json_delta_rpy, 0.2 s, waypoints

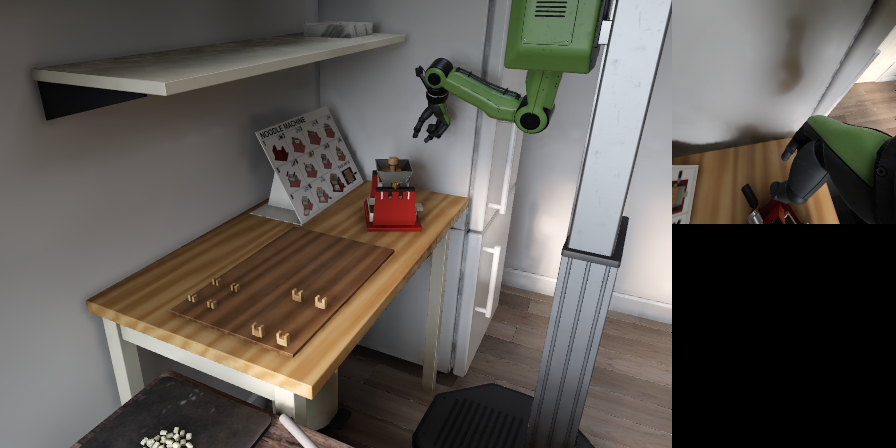R 438 -311 1038, 49 18 -85, -44 -79 -42, 20, tips 15 22 124, 15 71 125, 6 43 74, -10 40 66. Base. Camera -144 1221 1467, 46 -79 -41, -86 -50 0

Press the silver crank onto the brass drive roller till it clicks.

{"done": true}
